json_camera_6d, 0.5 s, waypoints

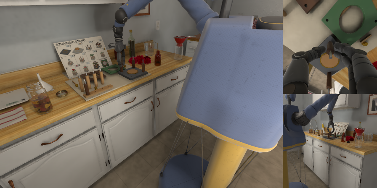R -166 -246 1210, 2 85 52, 10 -52 85, 25, tips 0 -25 177, 15 23 178, -15 23 178. Base. Camera 1426, -2 -85 -52
{"arm": {"position": [-0.166, -0.246, 1.210], "rotation": [-0.995, -0.037, 0.090, 0.096, -0.519, 0.850], "gripper": 0.025, "thumb": [0.000, -0.025, 0.177], "index": [0.015, 0.023, 0.178], "middle": [-0.015, 0.023, 0.178]}, "base": [0.000, 0.000, 0.000]}

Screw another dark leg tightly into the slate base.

{"arm": {"position": [-0.166, -0.247, 1.209], "rotation": [-0.991, -0.054, 0.119, 0.130, -0.516, 0.847], "gripper": 0.010, "thumb": [0.000, -0.015, 0.177], "index": [0.015, 0.014, 0.178], "middle": [-0.015, 0.015, 0.178]}, "base": [0.000, 0.000, 0.000]}
